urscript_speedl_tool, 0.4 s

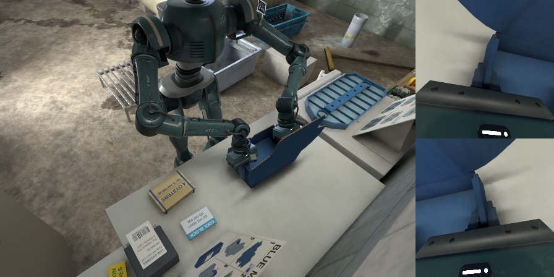R 178 776 467, 22 91 -34, -82 -2 -57, 13. L 376 775 601, 24 91 -33, -84 1 -55, 9. Base. Camera 802, 3 77 64, 100 -4 0

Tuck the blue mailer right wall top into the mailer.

speedl(in_tool([0.006, -0.002, -0.018, 0.02, -0.04, 0.01]), a=5) # right
rq_move(186) # right
speedl(in_tool([0.005, 0.001, -0.009, -0.01, -0.03, -0.02]), a=5) # left
rq_move(185) # left
set_base([0.000, 0.000, 0.000])
